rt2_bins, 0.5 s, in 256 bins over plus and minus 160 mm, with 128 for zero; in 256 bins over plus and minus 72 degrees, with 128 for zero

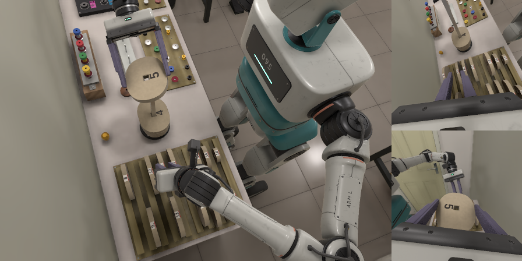R 450 -102 376, 6 90 -44, 97 -16 -20, 110. L 479 113 232, 14 -51 -85, -95 17 -26, 26. Base. Camera 553 338 1057, -23 -33 -92, -92 39 8

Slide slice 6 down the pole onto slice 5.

0 116 106 113 121 110 139 45 126 132 47 129 152 138 204 128 128 128
